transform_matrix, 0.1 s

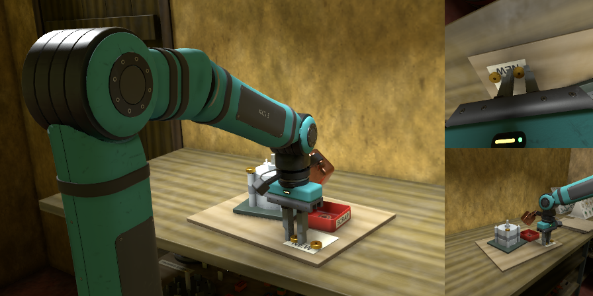R 557 8 26, 0 0 -100, 21 98 0, 22. Camera -375 -445 509, 80 54 -26, 54 -84 -7
matrix: -0.979 0.206 0.000 0.557 0.206 0.979 0.000 0.008 0.000 0.000 -1.000 0.026; gripper: 0.022

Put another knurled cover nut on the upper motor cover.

matrix: -0.979 0.206 0.001 0.558 0.206 0.979 0.000 0.008 -0.001 0.000 -1.000 0.036; gripper: 0.000
